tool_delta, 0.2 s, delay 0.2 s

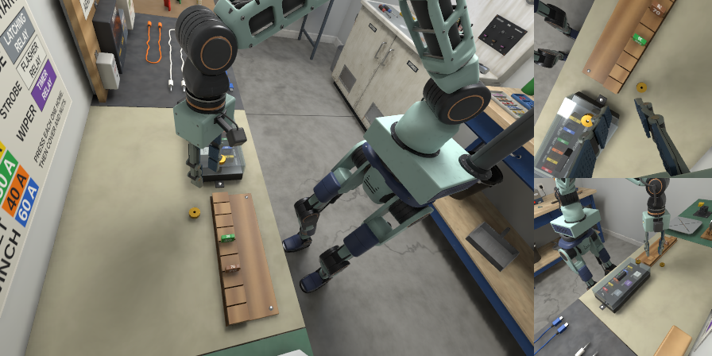R -43 446 359, 2 100 1, -49 2 -87, 46. Base. Camera 1445, 17 77 62, 98 -21 0

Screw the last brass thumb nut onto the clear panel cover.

R508545509499500410500 B500500500
